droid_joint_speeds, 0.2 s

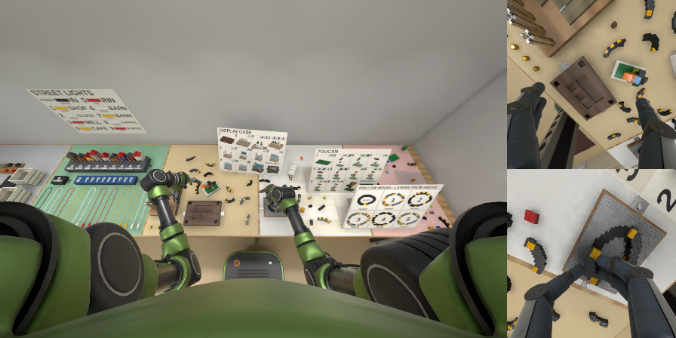R joints -14 -6 84 19 -43 149, 454 -106 50, -1 -1 -100, -82 -57 2, 18, tips 0 -19 145, 12 15 147, -12 16 147. L joints 28 -3 105 37 -87 113, 452 340 192, 0 0 -100, 74 -67 0, 126, tips 0 75 145, 12 -74 147, -12 -74 147. Torso joints 816. Base. Head 0 59. Camera 100 1 1006, 51 0 -86, 0 -100 0

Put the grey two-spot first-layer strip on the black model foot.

[0.01, 0.02, -0.10, 0.04, 0.07, -0.05, 0.98, 0.000, 0.000, 0.000, 0.000, 0.000, 0.000, 0.000, 0.000, 0.000, 0.00, 0.00, 0.00, 0.00, 0.00, 0.00, 0.00, 0.000, 0.000, 0.000, 0.000, 0.000, 0.000, 0.000, 0.000, 0.000, 0.000, 0.000, 0.000, 0.00, 0.00, 0.00]
